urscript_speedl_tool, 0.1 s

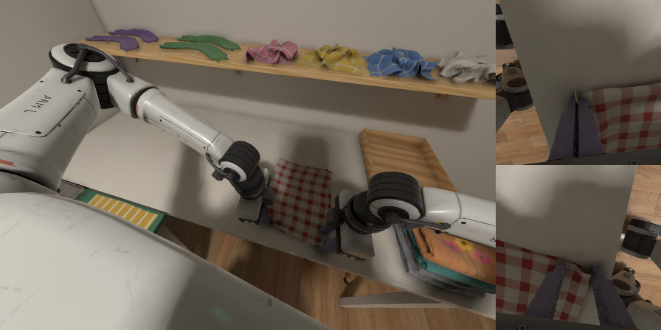R 211 483 141, -5 100 4, -29 3 -96, 40. L 54 482 202, 26 96 -3, 28 -4 96, 3. Base. Head 24 49. Camera 1280, 0 76 65, 100 0 0

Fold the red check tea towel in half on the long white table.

speedl(in_tool([-0.006, 0.042, -0.006, 0.09, 0.00, -0.01]), a=5) # right
rq_move(167) # right
speedl(in_tool([0.000, 0.000, 0.000, 0.00, 0.00, 0.00]), a=5) # left
rq_move(255) # left
set_base([0.000, 0.000, 0.00])
set_head([0.00, 0.00])
